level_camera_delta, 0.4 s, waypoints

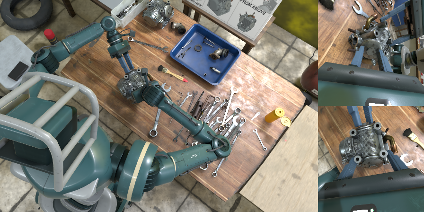R -64 1000 414, -29 82 50, 87 1 49, 83. L -120 1009 512, 41 55 -73, -35 -64 -68, 37. Base. Camera 1098, 1 95 31, 100 -2 0

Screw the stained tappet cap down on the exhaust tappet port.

R500500500500500500487 L500500501499499500473 B500500500
